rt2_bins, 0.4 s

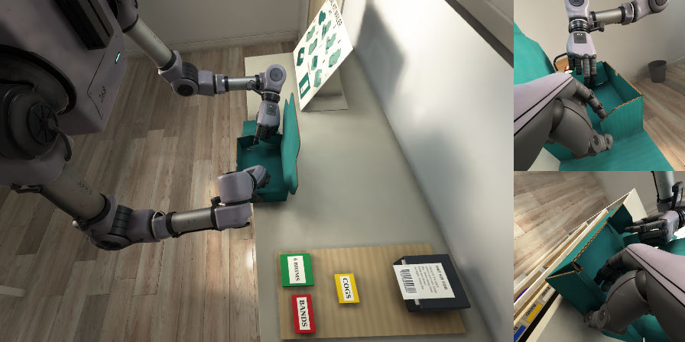R 366 -95 840, 34 -9 -94, 1 100 -9, 38, tips 15 20 124, 23 73 125, 5 73 125, -11 40 66, -27 37 59. L 372 121 848, -34 -23 -91, 1 97 -25, 12, tips 15 -27 124, 22 -65 125, 5 -43 74, -11 -40 66, -27 -37 58. Base. Camera 389 -488 1559, -3 55 -83, 99 -6 -8

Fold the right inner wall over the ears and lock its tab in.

0 128 128 128 128 128 128 157 128 128 128 128 129 127 128 128 128 128 128 128 128 128 128 121 127 121 129 125 128 224 128 128 128 128 128 128 128 128 128 128 128 128 128 128 129 128 128 128
